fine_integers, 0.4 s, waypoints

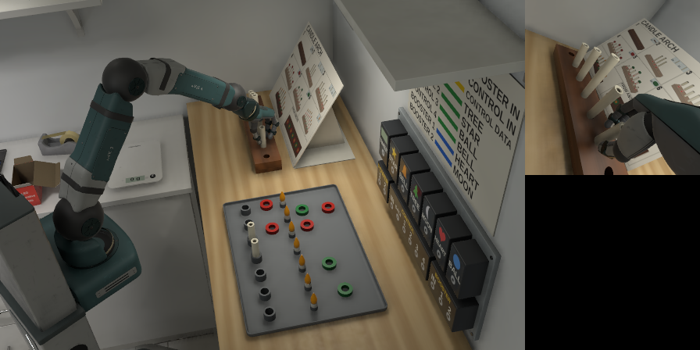R 677 35 72, 0 0 -100, 100 3 0, 23, tips 14 27 124, 24 66 125, 6 65 124. Base. Camera -260 -1078 1131, 49 59 -64, 73 -68 -7
67701,3487,7213,21852,22560,10,2315,1446,2738,12445,2421,6569,12529,646,6536,12448,0,0,0

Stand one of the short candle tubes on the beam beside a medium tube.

67482,3243,12318,21895,22505,22,2749,1453,2550,12444,2422,6815,12530,646,6817,12550,-14,-3,-4
